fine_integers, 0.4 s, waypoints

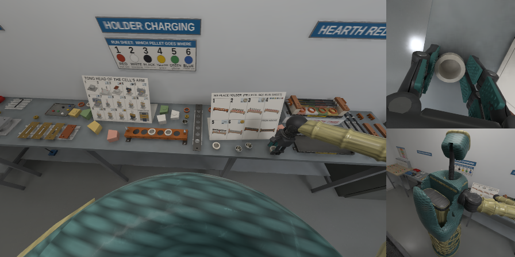R 622 -363 882, -2 -1 -100, 98 18 -2, 45. Base. Camera 121 16 1639, 57 14 -81, 23 -97 0
62237,-36321,88152,-20075,-24039,265,4468,0,0,0

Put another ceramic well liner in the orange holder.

62214,-34939,93423,-20084,-24049,254,3983,4,0,-2
